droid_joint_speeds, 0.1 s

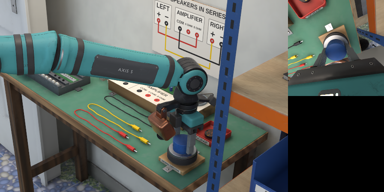R joints 28 11 97 0 72 165, 673 -329 64, 0 1 -100, -23 -97 -1, 57. Camera -231 -1012 875, 63 59 -50, 69 -72 2

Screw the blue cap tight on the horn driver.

[0.01, 0.01, -0.01, 0.00, 0.00, -0.36, 0.38]
